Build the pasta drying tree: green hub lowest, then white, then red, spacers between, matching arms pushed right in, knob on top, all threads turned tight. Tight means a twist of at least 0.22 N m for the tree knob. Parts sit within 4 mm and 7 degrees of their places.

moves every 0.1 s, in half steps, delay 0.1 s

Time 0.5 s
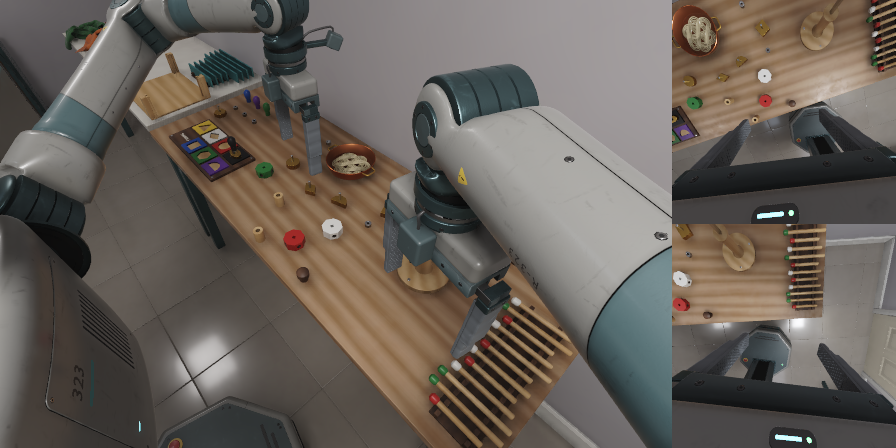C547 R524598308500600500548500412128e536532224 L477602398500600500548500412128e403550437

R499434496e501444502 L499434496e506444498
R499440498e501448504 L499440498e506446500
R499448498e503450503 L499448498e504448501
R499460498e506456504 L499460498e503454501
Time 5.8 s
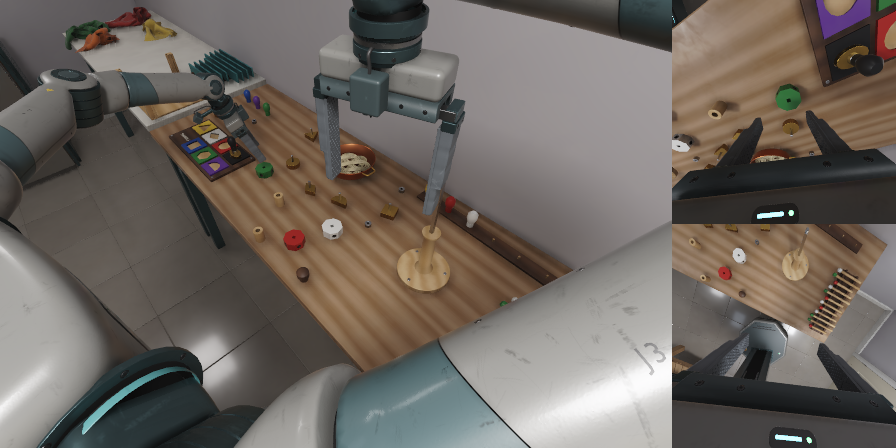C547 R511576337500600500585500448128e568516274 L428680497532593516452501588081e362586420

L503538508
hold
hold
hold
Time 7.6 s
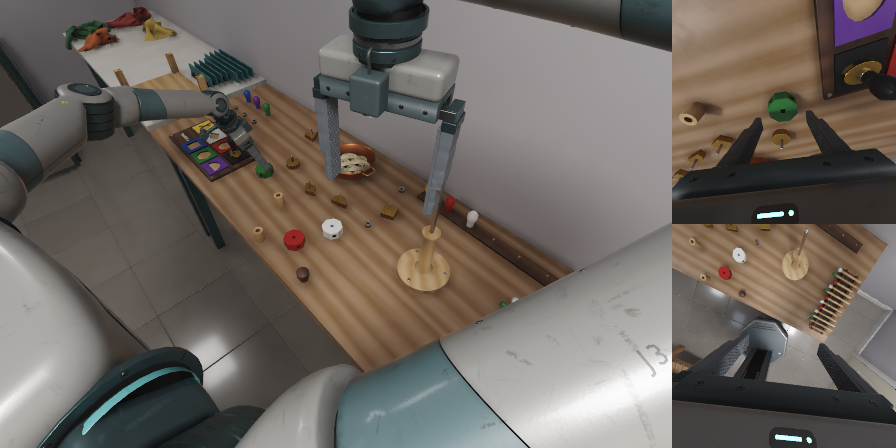C547 R511576336500600500585500448128e568516273 L428687498532593519449500586081e363590419

L501548497
L499544498
L499536498
L501520497502498499500
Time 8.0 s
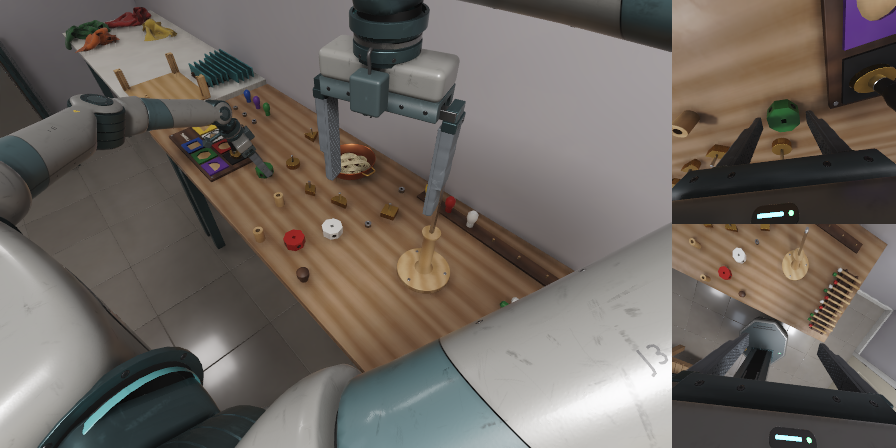C547 R511576336500600500585500448128e568516273 L428694498532593519449501586081e367596418

hold
hold
L499498496500500500460
L499496496500500500460
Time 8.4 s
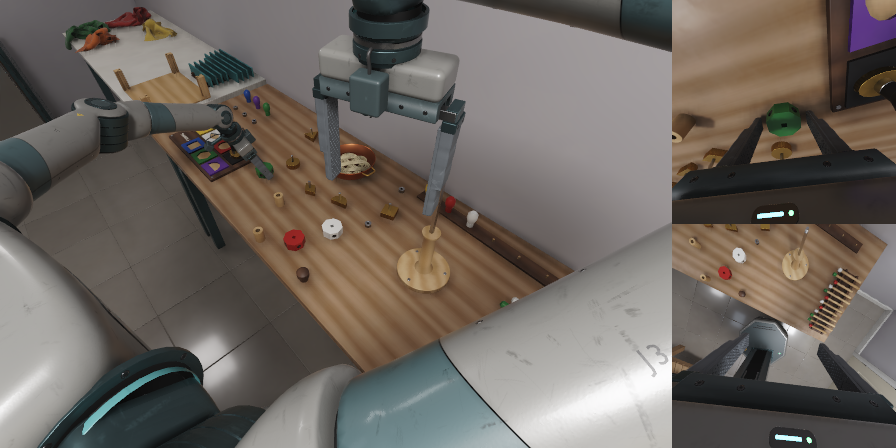C547 R511576336500600500585500448128e568516273 L428695498532593519448500586068e367597418

L499496496500500500460
L499496496500500500490
L499496496500500500490
L499496496500500500490
hold
hold
L501496497
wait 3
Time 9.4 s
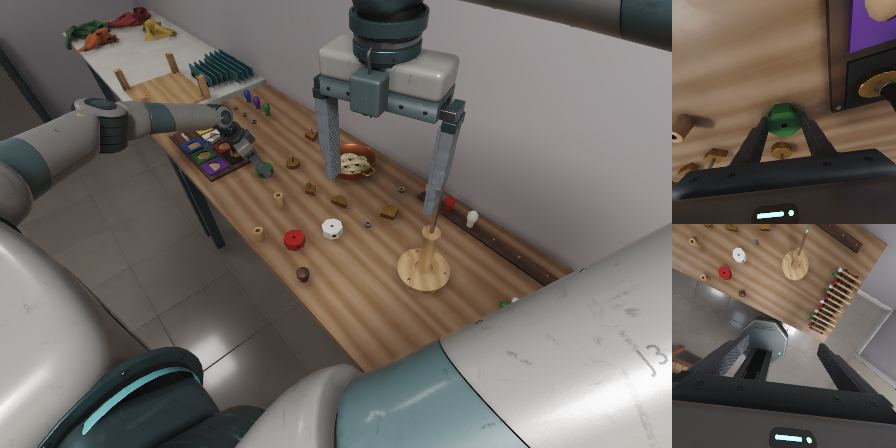C547 R511576336500600500585500448128e568516273 L428695499532593519448500586057e367597418

hold
hold
hold
L501496497
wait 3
L489482506
L478466514
L466440525500502500500e495472504
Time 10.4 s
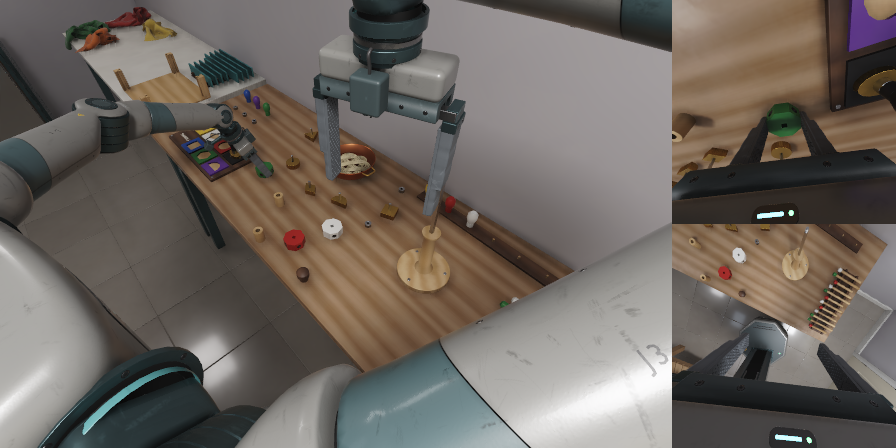C547 R511576336500600500585500448128e568516273 L427694500532593519448500586057e367596418

L466418525500504500500e490458508
L489394506500512500500e477438508
L522376477500518500500
L555370446501526502500
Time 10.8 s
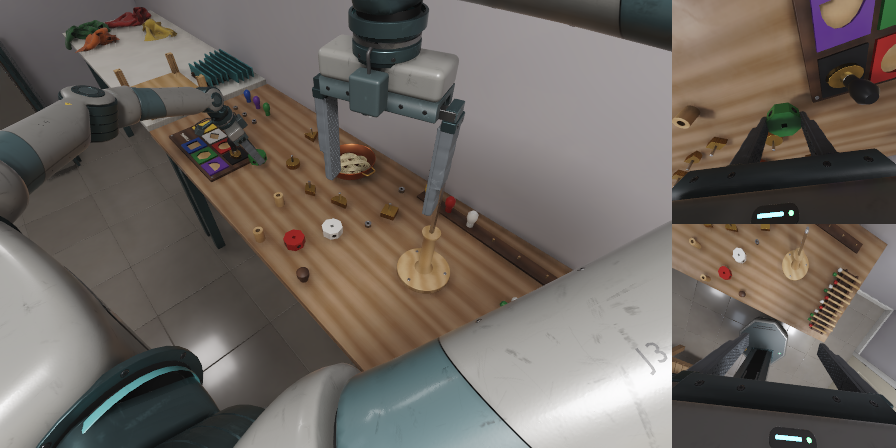C547 R511576336500600500585500448128e568516273 L424679502533593518453500588057e362587420

L580370422500530500500
L598378407500532500500
L606384400498532501500e508432505
L611390396498532501500e519436506
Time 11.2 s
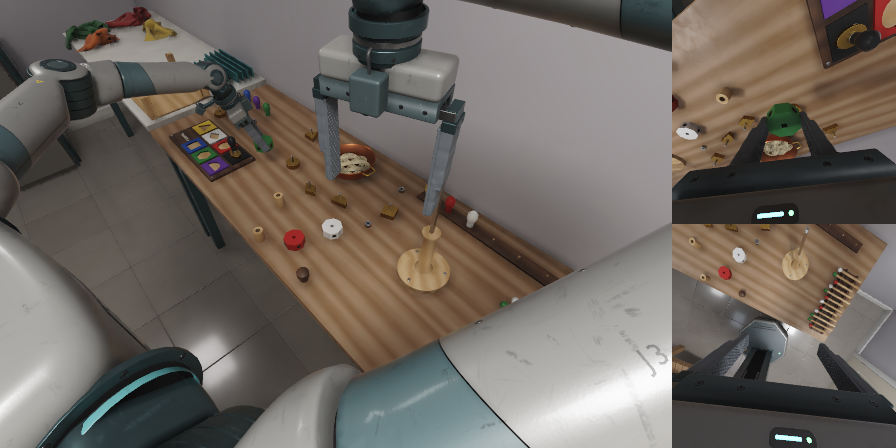C547 R511576336500600500585500448128e568516273 L439659489535593513468499595057e358574420

L614394393498534501500e534440505
L616398390500534500500e542442504
L616400390499536498500e550446503
L616404390497536499500
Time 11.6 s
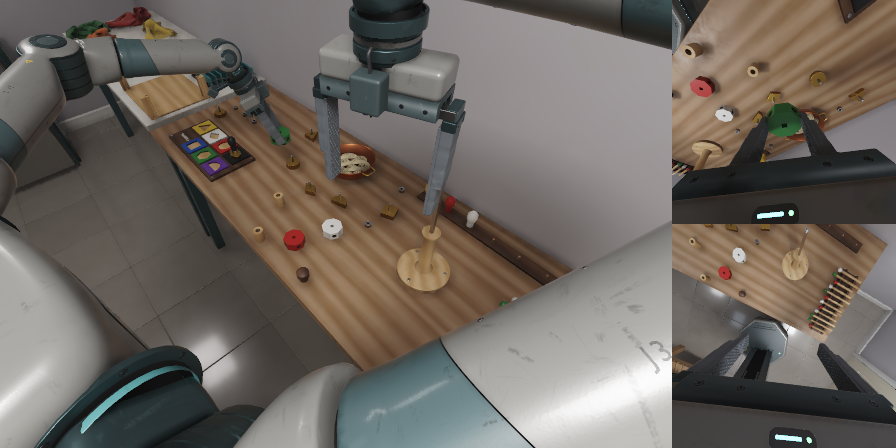C547 R511576336500600500585500448128e568516273 L459641470537593505489499599057e363564421

L618404390497536499500
L619408387498538501500
L619412387500538500500
L621414386500538500500e595460493
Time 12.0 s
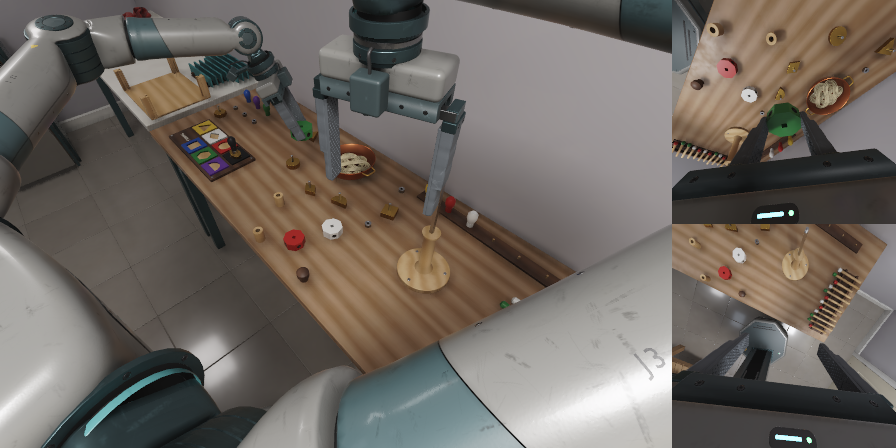C547 R511576336500600500585500448128e568516273 L476628455537593497507500600057e374557421

L620418385500540500500e602458489
L622422384500540500500
L624426383499540498500
L624432383499540498500
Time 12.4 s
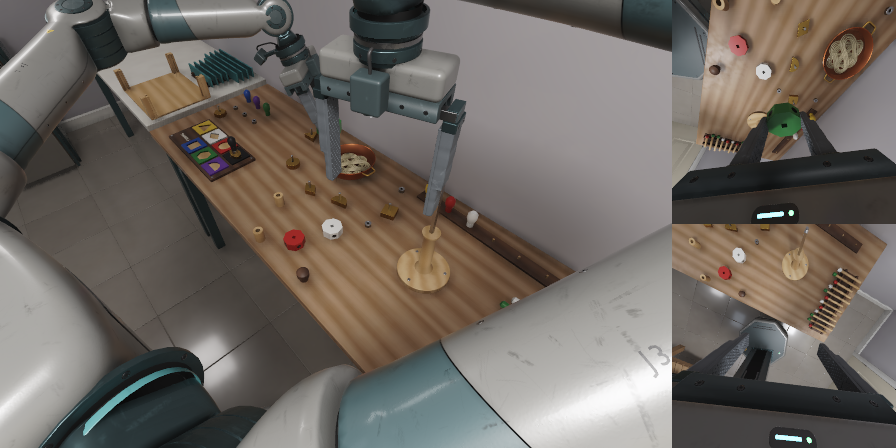C547 R511576336500600500585500448128e568516273 L496616437536593489529500596057e390550419

L625436381499540498500e630478466
L627442380500540500500e637480455
L628446377500538500500e642480445
L627454375500538500500
